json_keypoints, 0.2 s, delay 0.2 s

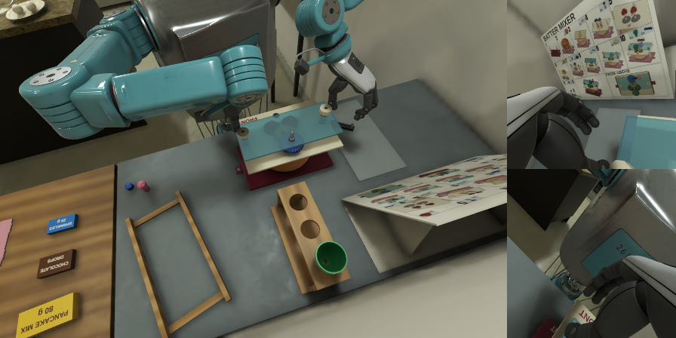R 362 -114 174, 1 0 -100, -98 18 -1, 43, tips 21 19 124, 24 77 125, 6 77 125. L 498 129 173, 0 0 -100, -82 -57 0, 43, tips 10 -19 123, 24 -77 125, 7 -77 125. Base. Camera 741 -244 603, -46 20 -87, 52 85 -8
{"right": {"points": [361.4, -113.3, 293.9, 393.0, -119.2, 174.1, 331.3, -108.0, 173.7], "thumb": [21.1, 19.5, 124.4], "index": [23.9, 77.0, 125.3], "middle": [6.2, 77.4, 125.2]}, "left": {"points": [497.4, 128.7, 293.4, 471.7, 110.6, 173.4, 523.4, 146.8, 173.4], "thumb": [10.2, -19.1, 123.3], "index": [23.7, -77.3, 125.3], "middle": [6.8, -77.2, 124.9]}, "base": [0.0, 0.0, 0.000]}

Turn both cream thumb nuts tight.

{"right": {"points": [379.9, -91.4, 292.7, 411.2, -96.7, 172.8, 349.5, -85.8, 172.6], "thumb": [11.8, 19.2, 124.2], "index": [23.9, 76.8, 125.4], "middle": [6.1, 77.1, 125.3]}, "left": {"points": [500.3, 101.1, 292.8, 475.4, 82.9, 172.8, 526.2, 118.7, 172.9], "thumb": [18.6, -19.5, 124.4], "index": [23.8, -77.8, 125.4], "middle": [6.8, -77.1, 124.9]}, "base": [0.2, 0.0, 0.000]}
